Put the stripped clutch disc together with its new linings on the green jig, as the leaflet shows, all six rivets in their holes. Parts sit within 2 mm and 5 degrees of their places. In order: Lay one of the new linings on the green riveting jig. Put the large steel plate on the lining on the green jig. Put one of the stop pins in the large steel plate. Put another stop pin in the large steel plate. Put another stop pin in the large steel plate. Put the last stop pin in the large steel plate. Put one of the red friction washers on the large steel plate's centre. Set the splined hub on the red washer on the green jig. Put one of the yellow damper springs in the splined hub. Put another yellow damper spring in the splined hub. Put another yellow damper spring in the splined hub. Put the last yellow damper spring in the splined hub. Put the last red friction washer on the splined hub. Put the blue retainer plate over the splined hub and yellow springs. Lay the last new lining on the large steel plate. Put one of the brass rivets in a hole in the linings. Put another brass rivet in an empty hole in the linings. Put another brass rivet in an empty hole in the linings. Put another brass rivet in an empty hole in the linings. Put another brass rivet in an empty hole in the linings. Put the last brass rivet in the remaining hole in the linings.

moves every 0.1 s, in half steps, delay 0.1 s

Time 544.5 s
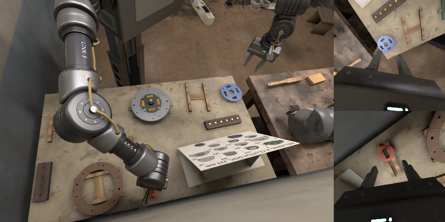C563 R503701263500600500401500511068e461593290 L610644383500600500414500551042e616553440

hold
hold
hold
R498498519
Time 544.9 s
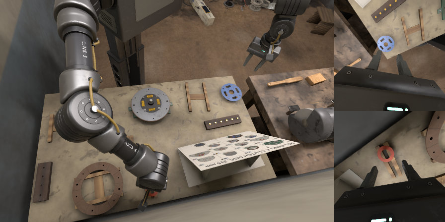C563 R503701263500600500401500512068e462593290 L610644383500600500414500551042e616554440

R494498536503506500500
R494498536501524498500
R495498525500542500500
R496498517502554501500
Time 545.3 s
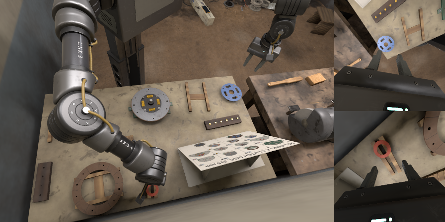C563 R502700268500600500403500522068e458593289 L610644383500600500414500551042e616554440

R499498514502554501500
R498500512502554501500
R500502510500554500500
R500504510500554500500
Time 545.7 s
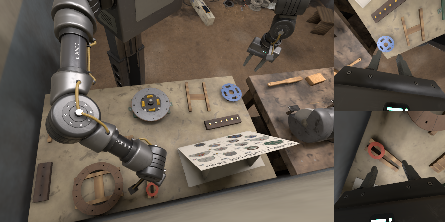C563 R502700271500600501418499557068e456595289 L610644383500600500414500551042e616554440

R498506509500554500500
R500508503500554500500e499510502
R501510498500554500500
R504510495500554500500
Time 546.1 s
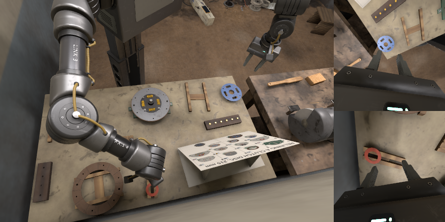C563 R502702272500600501446500584068e454597289 L610644383500600500414500551042e616554440

R502508494502554501500
R502506494500554500500
R502506494500554500500
R502506491500554500500
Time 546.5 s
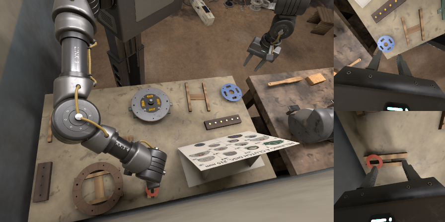C563 R502703271500600501481499598068e455601290 L610644383500600500414500551042e616554440

R502506491500554500500
R502506491499554502500
R502504491499554502500
R503504490500554500500
